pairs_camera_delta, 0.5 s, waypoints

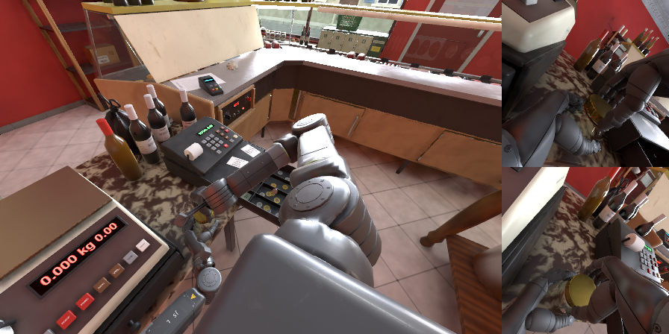R -167 158 640, -5 70 71, -67 -55 50, 59, tips 15 8 124, 21 82 125, 4 81 125, -12 75 121, -28 76 109. L -169 196 673, 25 -49 84, 96 22 -15, 73, tips 15 -5 125, 22 -96 127, 4 -90 126, -12 -91 121, -28 -92 108. Camera 674, 4 -70 -71

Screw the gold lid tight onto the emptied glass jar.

R: position x=+1 y=+2 z=+2 rotation rx=-2.2 ry=+37.1 rz=+37.3 grip=-14 thumb thumb_x=+3 thumb_y=+38 thumb_z=-8 index index_x=-1 index_y=-23 index_z=-4 middle middle_x=+1 middle_y=-14 middle_z=-3 ring ring_x=+0 ring_y=+0 ring_z=+0 little little_x=+0 little_y=+0 little_z=+0 | L: position x=-1 y=+1 z=+1 rotation rx=-0.2 ry=+0.5 rz=-0.6 grip=-15 thumb thumb_x=-1 thumb_y=-37 thumb_z=-5 index index_x=-1 index_y=+11 index_z=+1 middle middle_x=+0 middle_y=+15 middle_z=-1 ring ring_x=+0 ring_y=+3 ring_z=+0 little little_x=+0 little_y=-1 little_z=+0
